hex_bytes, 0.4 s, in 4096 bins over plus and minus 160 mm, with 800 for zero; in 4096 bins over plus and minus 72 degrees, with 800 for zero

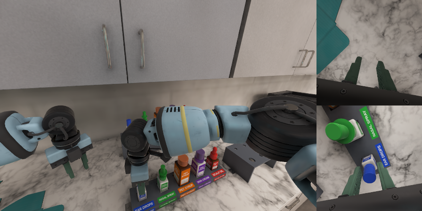R -58 388 255, 1 100 0, 17 0 -99, 35. L -292 354 284, 0 100 1, 62 -1 78, 34. Base. Camera 473, 0 34 94, 100 0 0

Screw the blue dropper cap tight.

7F47F17F68057FC323AF6800800800800800800B13800800800
